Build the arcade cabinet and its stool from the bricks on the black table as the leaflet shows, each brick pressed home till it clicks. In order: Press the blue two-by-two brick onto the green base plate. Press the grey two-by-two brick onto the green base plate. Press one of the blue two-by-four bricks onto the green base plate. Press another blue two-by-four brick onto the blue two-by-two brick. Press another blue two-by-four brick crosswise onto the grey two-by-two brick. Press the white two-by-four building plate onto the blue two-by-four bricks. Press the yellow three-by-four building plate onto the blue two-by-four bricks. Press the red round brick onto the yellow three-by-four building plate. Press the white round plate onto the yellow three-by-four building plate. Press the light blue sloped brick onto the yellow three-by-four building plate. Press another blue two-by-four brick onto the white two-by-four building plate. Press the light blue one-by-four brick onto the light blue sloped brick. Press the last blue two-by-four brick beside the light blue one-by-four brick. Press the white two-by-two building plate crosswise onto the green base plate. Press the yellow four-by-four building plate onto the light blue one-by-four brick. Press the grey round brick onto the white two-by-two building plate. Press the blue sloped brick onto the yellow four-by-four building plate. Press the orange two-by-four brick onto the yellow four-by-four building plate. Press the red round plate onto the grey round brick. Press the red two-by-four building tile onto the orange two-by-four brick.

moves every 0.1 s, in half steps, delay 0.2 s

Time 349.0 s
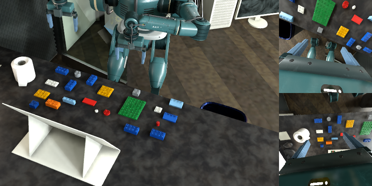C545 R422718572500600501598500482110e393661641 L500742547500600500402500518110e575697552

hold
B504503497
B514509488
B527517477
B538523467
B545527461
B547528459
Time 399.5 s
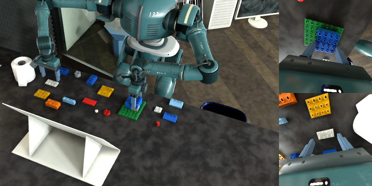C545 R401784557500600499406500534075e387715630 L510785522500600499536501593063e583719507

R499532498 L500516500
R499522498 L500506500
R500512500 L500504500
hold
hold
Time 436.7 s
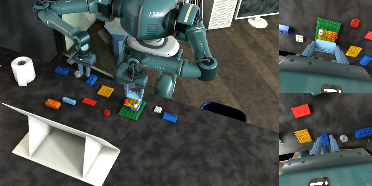C545 R443775558500600499406500534027e389715607 L506774521500600501407499536062e580715506

R408512565
R412514564
R421518556
R434520547
R454522534
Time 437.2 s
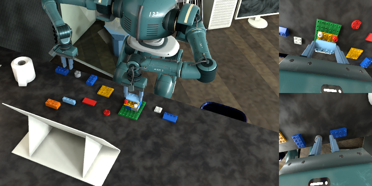C545 R419778574500600499406501534027e389713641 L506777520499600500407499536062e580716507

R474526519
R489522508
hold
hold
hold
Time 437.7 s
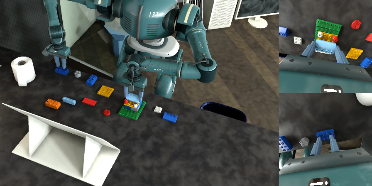C545 R410784580500600500406500534027e392711652 L506777520499600500407499536062e580716507

R500500500
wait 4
R500500500500502500540 L498502496
R500500500500502500540 L496506493
R500500500500500500540 L496506493
R500500500500500500536 L498504496
L499502498
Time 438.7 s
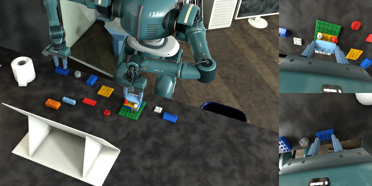C545 R410784581500600500406500535040e392711652 L505777520499600500407499536062e580717506

L500502500
L500504500
L500506500
L500512500
L500520500
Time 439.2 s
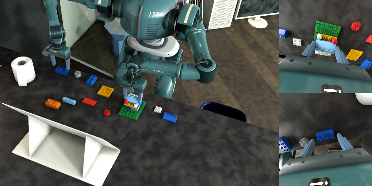C545 R410784581500600500406500535076e392711652 L505778519499600500407499536062e580717507

R500502500 L500528500
R499506498 L500536500
L500532500e500506500
L502530499e498508501
L502516499e498504501
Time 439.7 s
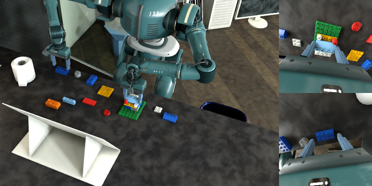C545 R410784581500600499406500535076e392711652 L505779519499600500407500536062e579718507

R501500497 L500504500
R502504499 L500500500
R500512500500498500500
R500522500 L500500500500500500500
R500528500
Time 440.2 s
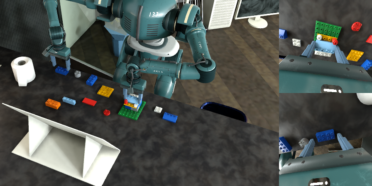C545 R411785581500600500406500535076e392711652 L505779519499600500407499536062e579717506

R500526500
R500518500
R499508498
hold
hold
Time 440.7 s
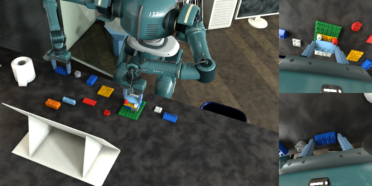C545 R411791580500600500406500534076e391712650 L505779519499600500407499536062e579717506

hold
R501500502500500500460 L500500500500500500512
R501500502500500500460
R500502500500500500460
R500502500500500500460
R500502500500500500490
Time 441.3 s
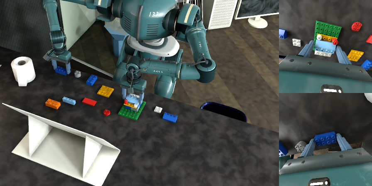C545 R411791580500600500406500534070e391712650 L505779519499600500407500536073e579717506

R498502501500500500490
R500494500500500500490
R500480500 L500498500
R509464495 L500490500
R523450488 L502476499
R546448475 L512462498500506500500
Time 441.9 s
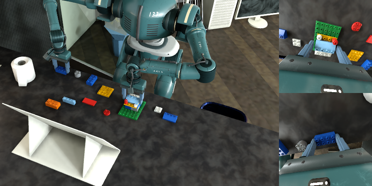C545 R411790581500600500406500534062e391712650 L505779519499600500407500536074e579717506

R569454463 L529452496500520500500
R586466454 L548452492500538500500
R595480449e479508393 L566464487500554500500
R597486448499500498500e488504381 L572480486502564499500
R597488448 L570490487501568497500
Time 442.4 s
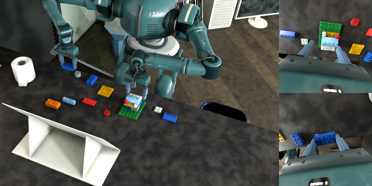C545 R422778575500600499406500534062e388713639 L509770519499600500411499545074e586712507

R598490450 L566494487499570498500
R598490450 L566496487500570500500
R598488450 L566500487500570500500
R596488451e546498375 L564500488499570498500
R596488451 L566498487499568498500
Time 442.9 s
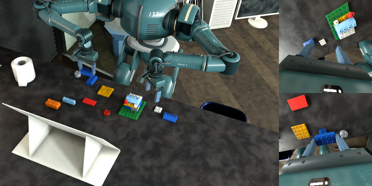C545 R448774562500600499406500534062e390715605 L528766515499600500452500588074e605710514

R597490452 L569498488500566500500e561496542
R599488451 L567500489502560499500e558496544
R598488450 L564500488499550498500e552498542
R596488451 L553502489499536498500e543502538
R596488451 L541504492500522500500e532502530
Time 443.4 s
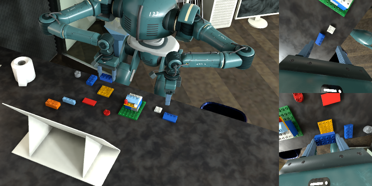C545 R476771548499600500406500534062e406715574 L547765512499600500517500598074e622710524

R592492451 L525504496500512500500e521500518
R587500451
R576510455 L502500499
R556522461
R532530471
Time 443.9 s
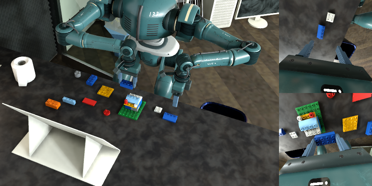C545 R499769536499600500406499534062e429714556 L557766510499600500536500593074e629710532

R511532483
R501524490
R498512496
hold
hold
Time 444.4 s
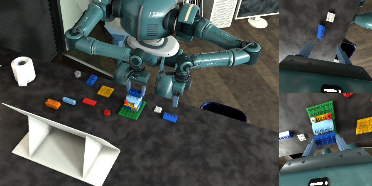C545 R510775529500600499406500534062e438718552 L557766510500600500536500593074e629710531

hold
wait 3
R498504496
R497506495
R497506495
R498504496
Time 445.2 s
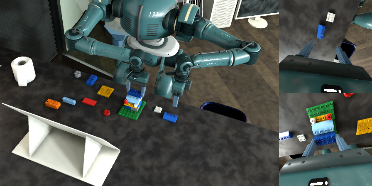C545 R509776528500600499406500534062e438718552 L557766510500600500536500593074e629710531

hold
R500502500
R500504500
R500506500
R500510500
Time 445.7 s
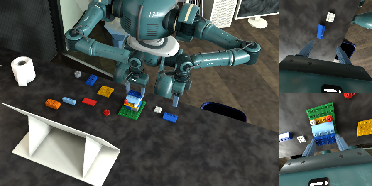C545 R509777528500600499406500534062e438719552 L557766510500600500536500593074e629710531

R500518500
R500524500
R500530500
R500526500
R500524500
